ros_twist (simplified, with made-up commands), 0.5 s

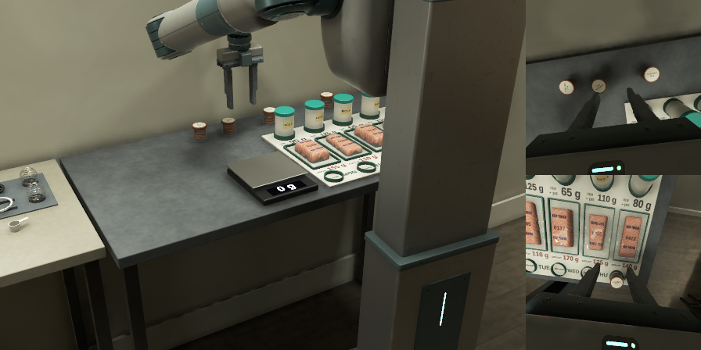R 391 -406 127, 0 0 -100, 8 -100 0, 62. L 678 85 100, 0 0 -100, 9 -100 0, 64. Base. Camera -921 709 761, 81 -35 -47, -40 -92 -1

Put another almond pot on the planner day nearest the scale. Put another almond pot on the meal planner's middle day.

right_twist: {linear: {x: 0.211, y: 0.091, z: 0.023}, angular: {x: 0.00, y: 0.02, z: -0.06}}
right_gripper: {position: 0.061}
left_twist: {linear: {x: 0.009, y: 0.041, z: -0.010}, angular: {x: 0.00, y: 0.00, z: 0.00}}
left_gripper: {position: 0.064}
cmd_vel: {linear: {x: 0.000, y: 0.000}, angular: {z: 0.000}}
